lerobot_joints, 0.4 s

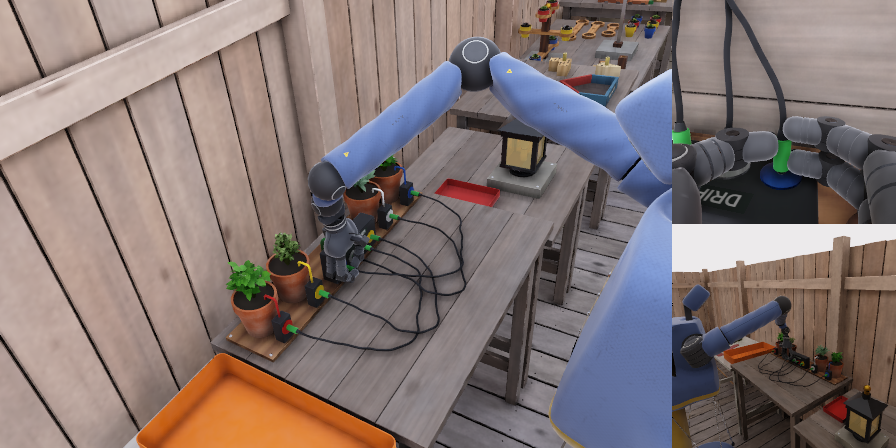R joints 114 0 -122 87 -72 25 70, 783 79 901, 0 -19 -98, -19 96 -19, 4, tips 0 -16 158, 15 8 160, -15 13 160. Torso joints 608. Base. Camera -112 859 1913, 63 -52 -58, -70 -71 -12
{"j1.pos": 114.1, "j2.pos": 0.1, "j3.pos": -122.2, "j4.pos": 86.7, "j5.pos": -71.5, "j6.pos": 24.6, "j7.pos": 70.5, "grip.pos": 3, "thumb_x.pos": 0.0, "thumb_y.pos": -15.8, "thumb_z.pos": 158.2, "index_x.pos": 15.2, "index_y.pos": 8.5, "index_z.pos": 160.3, "middle_x.pos": -15.2, "middle_y.pos": 13.4, "middle_z.pos": 160.2, "t1.pos": 608.0, "forward.pos": 0.0, "left.pos": 0.0, "turn_left.pos": 0.0}

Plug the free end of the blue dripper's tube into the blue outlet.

{"j1.pos": 114.2, "j2.pos": -0.7, "j3.pos": -123.2, "j4.pos": 84.6, "j5.pos": -70.8, "j6.pos": 24.4, "j7.pos": 65.8, "grip.pos": 0, "thumb_x.pos": 0.0, "thumb_y.pos": 10.2, "thumb_z.pos": 139.1, "index_x.pos": 15.2, "index_y.pos": -15.2, "index_z.pos": 144.4, "middle_x.pos": -15.2, "middle_y.pos": -9.4, "middle_z.pos": 146.0, "t1.pos": 608.0, "forward.pos": 0.0, "left.pos": 0.0, "turn_left.pos": 0.0}
